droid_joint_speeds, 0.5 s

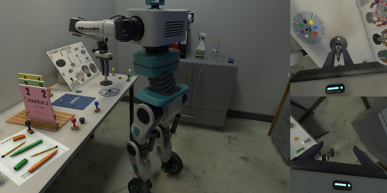R joints 105 70 -109 94 -85 85 -140, 456 -428 955, 0 0 -100, -30 -95 0, 128. L joints 89 15 -110 81 93 -69 164, 490 53 837, 0 -1 -100, 99 15 0, 28. Torso joints 387. Base. Camera -627 837 1313, 60 -67 -44, -74 -68 2

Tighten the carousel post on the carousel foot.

[0.00, 0.00, 0.00, 0.00, 0.00, 0.00, 0.00, 0.00, 0.00, 0.00, 0.00, 0.00, -0.01, -0.01, 0.13, 0.94, 0.000, 0.000, 0.000, 0.000]
